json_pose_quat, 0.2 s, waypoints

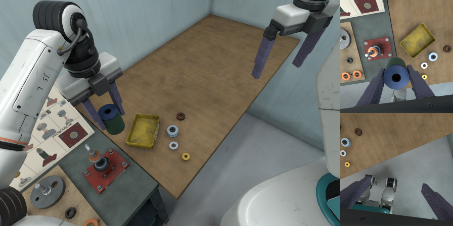R 410 -161 316, 0 0 -100, 0 -100 0, 128. L 442 328 269, 0 0 -100, 50 -87 0, 54. Base. Camera 95 249 658, 61 -16 -78, -31 -95 -6
{"right": {"position": [0.410, -0.161, 0.316], "rotation": [0.001, -1.000, 0.000, 0.000], "gripper": 0.128}, "left": {"position": [0.442, 0.328, 0.269], "rotation": [0.002, 0.967, 0.256, -0.001], "gripper": 0.054}, "base": [0.000, 0.000, 0.000]}

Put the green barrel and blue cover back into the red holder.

{"left": {"position": [0.438, 0.374, 0.271], "rotation": [-0.002, 0.966, 0.257, -0.001], "gripper": 0.044}}
